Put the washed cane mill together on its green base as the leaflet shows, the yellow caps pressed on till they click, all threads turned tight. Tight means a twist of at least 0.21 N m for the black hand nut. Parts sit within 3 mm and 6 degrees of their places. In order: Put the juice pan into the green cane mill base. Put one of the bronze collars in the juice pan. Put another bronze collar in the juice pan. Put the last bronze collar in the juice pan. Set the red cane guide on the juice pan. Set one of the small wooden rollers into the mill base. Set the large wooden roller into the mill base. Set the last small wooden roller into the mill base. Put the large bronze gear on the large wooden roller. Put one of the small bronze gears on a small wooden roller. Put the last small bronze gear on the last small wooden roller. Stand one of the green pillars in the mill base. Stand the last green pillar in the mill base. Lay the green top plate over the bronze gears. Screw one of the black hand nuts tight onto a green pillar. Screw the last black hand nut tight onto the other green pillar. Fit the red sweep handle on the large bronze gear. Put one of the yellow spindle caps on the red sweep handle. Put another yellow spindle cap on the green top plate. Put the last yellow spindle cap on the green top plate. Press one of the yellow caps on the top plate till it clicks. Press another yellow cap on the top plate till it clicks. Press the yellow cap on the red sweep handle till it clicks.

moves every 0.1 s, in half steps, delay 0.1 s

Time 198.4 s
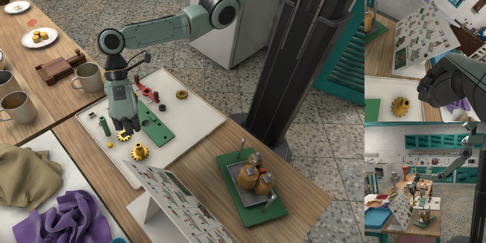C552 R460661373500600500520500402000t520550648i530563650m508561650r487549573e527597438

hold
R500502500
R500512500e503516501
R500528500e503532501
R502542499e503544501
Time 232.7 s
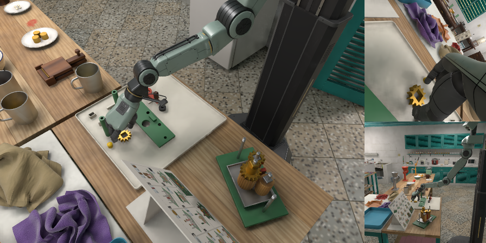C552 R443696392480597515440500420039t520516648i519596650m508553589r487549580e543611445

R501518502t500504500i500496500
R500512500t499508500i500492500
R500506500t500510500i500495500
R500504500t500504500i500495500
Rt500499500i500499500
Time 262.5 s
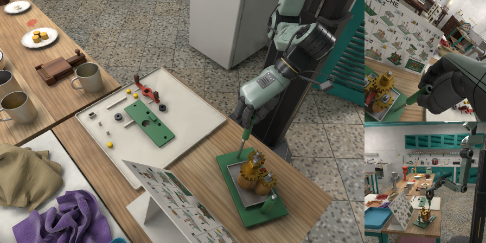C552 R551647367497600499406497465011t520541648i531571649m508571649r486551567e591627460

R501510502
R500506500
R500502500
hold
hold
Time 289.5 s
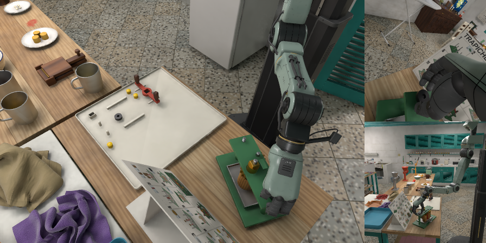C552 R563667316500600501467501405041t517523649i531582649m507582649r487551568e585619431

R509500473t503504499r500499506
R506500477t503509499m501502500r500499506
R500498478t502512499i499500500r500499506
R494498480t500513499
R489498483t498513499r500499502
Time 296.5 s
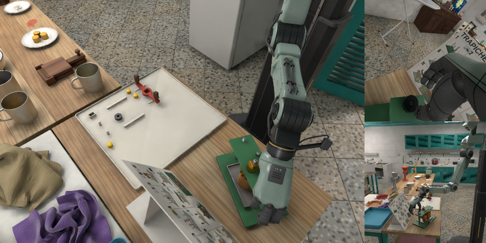C552 R557668313500600500468500405051t516518648i530588649m508588650r487548579e582617426

R511500510t508504500
R515500509t509504500
R520500506t509504500
R523498502t510505500
R524498496
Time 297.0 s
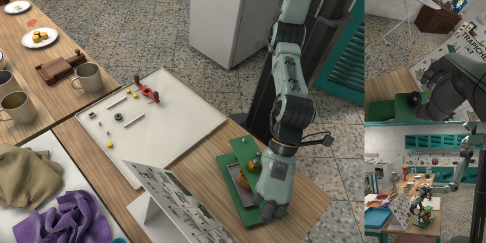C552 R559668315500600500468500405049t516520649i530588649m508588650r487548579e583618428

R524500489t510508500
R521500484t509511499
R516498480t505513499
R509498480t501513499
R502498482t498510499
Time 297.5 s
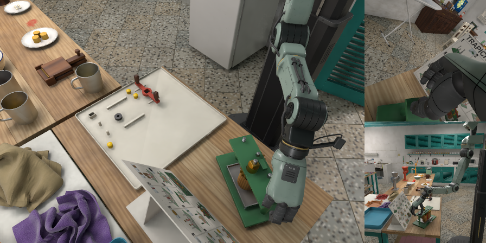C552 R565668313500600500468500405046t527523649i530588649m508588650r487548579e585618428

R500498481t496508499
R494498483t494505499
R489498486t493502499
R486500490t493499500
R484500494t493497500
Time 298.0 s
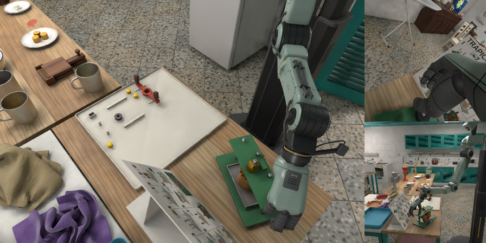C552 R564668308500600500467500405037t525532648i530588649m508588650r487548579e585616423

R480500499t492495500
R476502504t492494500
R477502508t492492500
R480502513t492489501
R483502518t494487501
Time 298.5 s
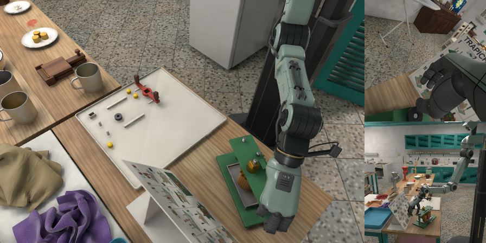C552 R559667308500600500467500406036t519533647i530588649m508588650r487548579e583615422

R487504520t496486502
R494504520t499486502
R500504519t502488502
R505502518t504491501
R510502515t506495501
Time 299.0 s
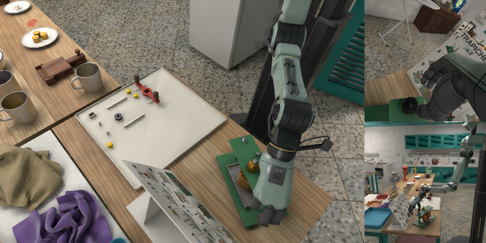C552 R557668312500600500467500405049t513520649i530588649m508588650r487548579e582617425

R515500512t506499500
R517500508t506502500
R518500502t507504500
R521498499t507505500
R520498494t507507500
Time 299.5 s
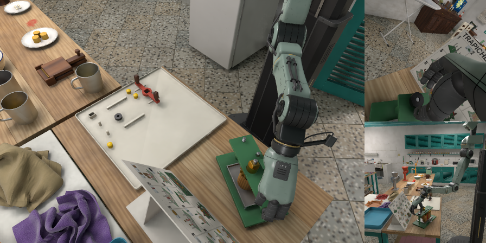C552 R561668315500600500468500405053t516516649i530588649m508588650r487548579e584618429

R518498488t507509500
R515500483t506511499
R511500481t504513499
R506498480t501513499
R499496479t499512499
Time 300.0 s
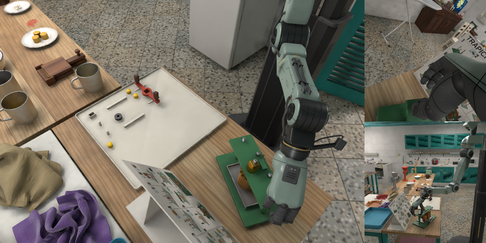C552 R565668312500600500468500405048t525521649i530588649m508588650r487548579e585618427

R494498483t497510499
R489498483t496508499
R484498486t494505499
R480498491t494502499
R477502498t493499499
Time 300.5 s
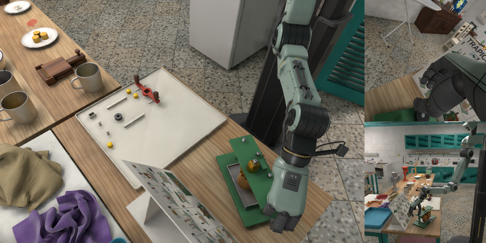C552 R564668308500600500467500405037t525532648i530588649m508588650r487548579e584616423

R478500503t492496500
R477500505t493493500
R476500506t493490501
R477502512t495489501
R483502518t497488502
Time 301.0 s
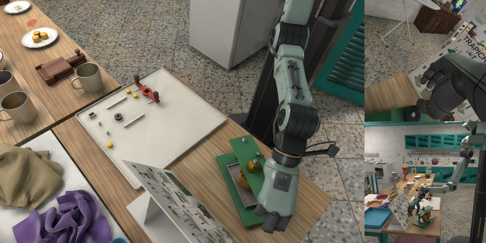C552 R558667308500600500467500405037t517532647i530588649m508588650r487548579e582615422

R491502523t499489502
R498500523t501492501
R506500520t503494501
R511500517t504497500
R513500513t504500500
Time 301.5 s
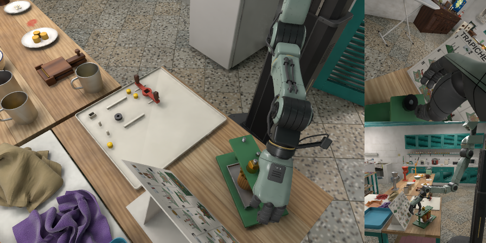C552 R557667314500600500467500405049t515519649i530588649m508588650r487548579e582617427

R518500510t504501500
R521500503t505503500
R522500500t505504500
R522500493t505506500
R521500489t505507500
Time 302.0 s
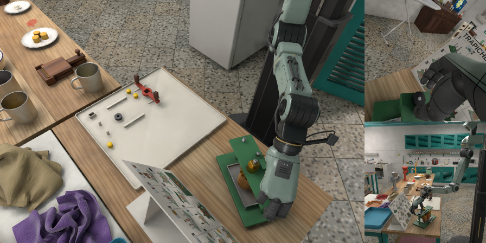C552 R562668316500600500468500405050t518518649i530588649m508588650r487548579e584619430

R517500482t505508500
R512498478t504510500
R508498476t503511499
R501498476t500510499
R493500478t498508499
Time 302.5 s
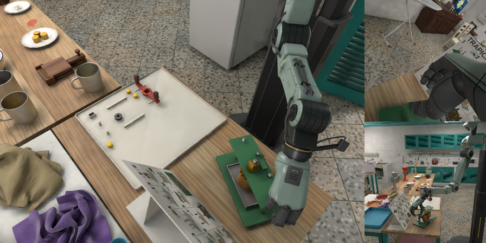C552 R566668311500600500468500405044t524524649i530588649m508588650r487548579e585618426

R486500483
R484498486t497500500
R482498490t496498500
R479500497t495497500
R477500501t495495500
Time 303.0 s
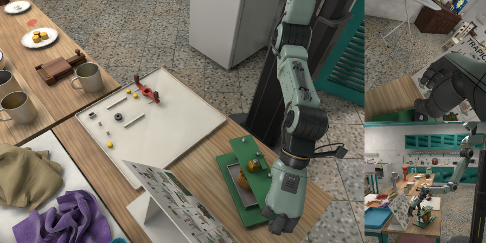C552 R562668307500600500467500405038t522531648i530588649m508588650r487548579e584615422

R476500506t495494500
R478502514t495492500
R483502518t497492501
R487502520t498491501
R495502522t499489501
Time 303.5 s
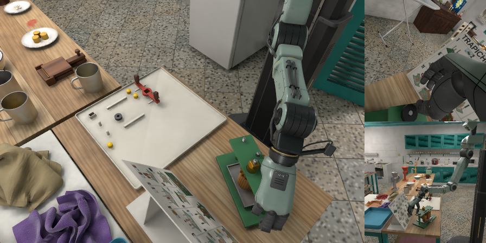C552 R557667309500600500467500405041t517528648i530588649m508588650r487548579e582615422

R500502522t501493501
R504502517t503493501
Rt504496501
hold
Rt504500500
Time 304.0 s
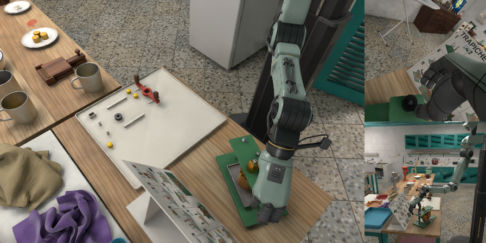C552 R556668313500600500468500405049t516520649i530588649m508588650r487548579e582617426

Rt505502500
R505500504t505503500
R510500512t505503500
R516500513t506503500
R521500510
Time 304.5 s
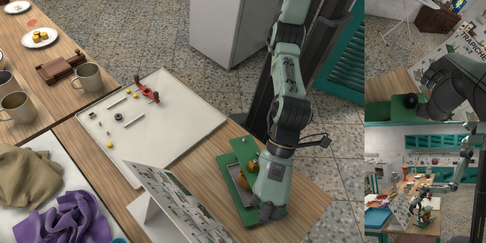C552 R557668315500600500468500405045t517524649i530588649m508588650r487548579e583618427

R528498510
R536498515t507500500i500501500
R531500515t506500500i500497500m500496500
R516502513t500501500i500494500m500492500
R505504511i500490500m500490500
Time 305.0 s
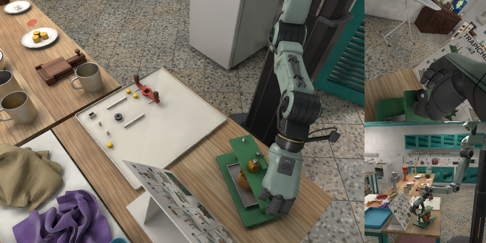C552 R564668318500600500468500405043t522524648i530587650m508586650r487548579e585620432

R499504506t498501500i500499500m499500500
Rt500515498i500497499m499496498r500500499
Rt500502500i500499500m500498500r500500501
Rt500503500
Rt500497501i500498501m500497501r500500501
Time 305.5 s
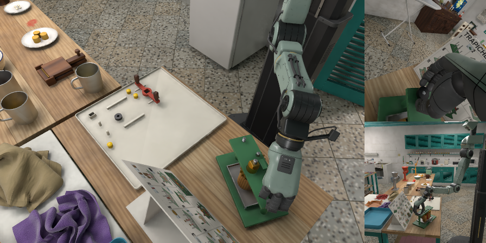C552 R564668319500600500467500405030t520530648i530580649m508578649r487548579e586620433

Ri500497500
Rt500504500i500499500
Rt501520495i499493497m500492496r500501497
Rt503533489i498486495m499485493r500500496
Rt503534487i498485495m499484492
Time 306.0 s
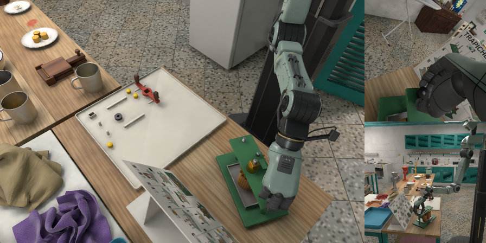C552 R564668319500600500467500405024t520534648i530576649m508576649r487549578e586620433

R499498498500516500500t503529489i498487496m499485493r500500497
R499498498500540500500t503530489r500500497
R499498498500552500500r500500497
R497498499500554500500t505533487i498486495m500483492r500500497
R498498501501556502500t506530489i499488496m500484493r500501497
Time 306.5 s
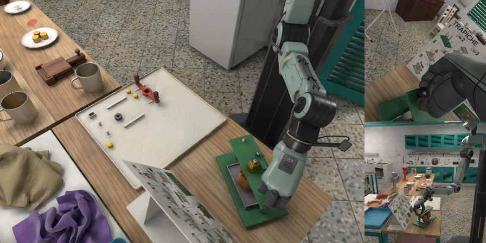C552 R564669319501600500442500419021t518535648i530574648m507576649r487548573e588620432

R498498501501556502500t506533487i499487496m499482492r500501497
R498498501500556500500t507534486i498487495m499481491r500501497
R498498501500556500500r500501497
R498498501501556502500
R498498501501556502500
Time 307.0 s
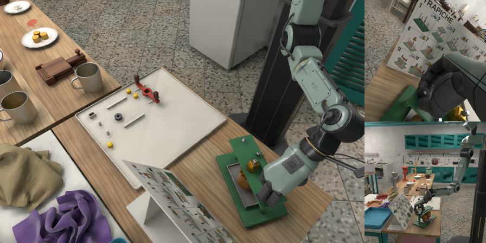C552 R564669319500600500409500459020t514536647i531573648m508576649r487550569e591616423

R498498501500556500500t512533487r500502499
R497498502502554499500
R498496504502538499500t515533487m498480491
R498498504500518500500
Rt517534486
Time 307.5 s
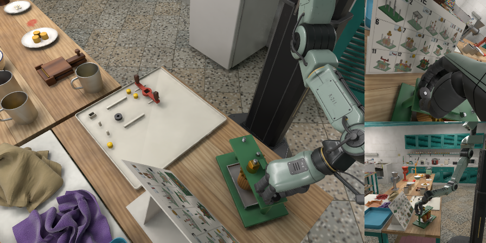C552 R564669318500600500400500500019t512536647i531572648m508576649r487552567e593608410

hold
R499498503500500500500
hold
Rt517534486i497487496
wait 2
R498500501500500500500t517534486i496487495
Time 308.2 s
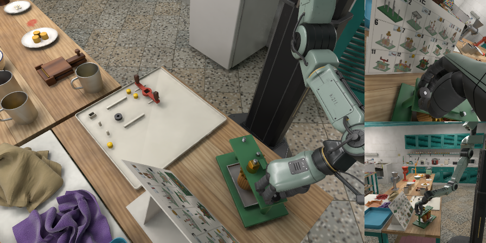C552 R564668319499600499400499500019t515536647i532573648m507576649r487552567e594608409

hold
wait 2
Rt510522493i498492497m500488495
Rt501504499i500499499m500498499
Rt499500500i500501500m500501500
Rt500499500
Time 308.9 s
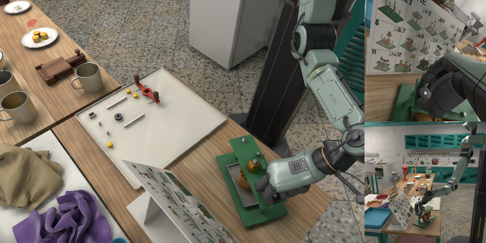C552 R564668318499600499400499500022t516535647i531574648m507577649r487552567e594608409

Ri500501500m500501500
R501500502t501500500i500501500
Rt501498499i500504500m500504500
Rt502494500i499509501m501506500r500498505
Rt503493501i499510501r500499506
Rt503496501i499505501r500499506
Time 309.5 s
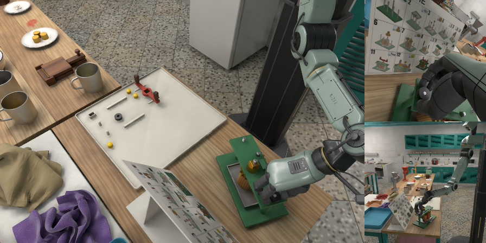C552 R564668319499600499400499500034t517529647i531581649m507582649r487551570e594608409

Rt502499501r500499506
Rt501501500i500499500r500498505
Rr500498505
Rt500501500
hold
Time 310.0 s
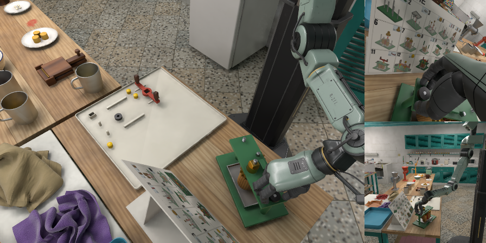C552 R564668319499600499400499500038t519527648i531584650m508584649r487549578e594608409

Rr500500501
R500500500502490499500
R499500503502460499500
R498498504500434500500
R499498506500428500500
R498498504499428498500
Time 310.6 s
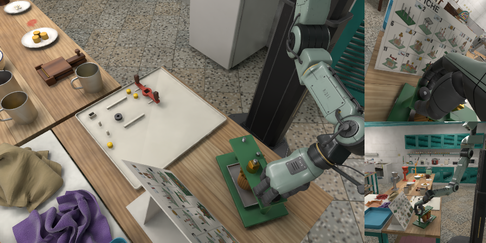C552 R564668319500600501404500473038t520528648i531584650m508584649r487548580e593613417

R498500501499430498500
R498500501498434501500
R500500500497436499500
R500500500499438498500
R498498501499446498500t500502500i500498500m500498500
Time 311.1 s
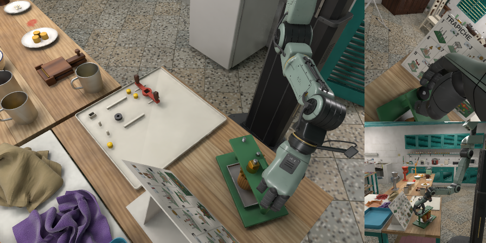C552 R564668319500600500440500420038t520528648i531584650m508584649r487548580e588620431

R498498501499462498500t500504500i500496500m500496500
R498500501500478500500t500504500i500496500
R500502500500490500500t500504500i500496500m501496500
Rt500503500i500496500m501496500
Rt500503500i500496500m500496500
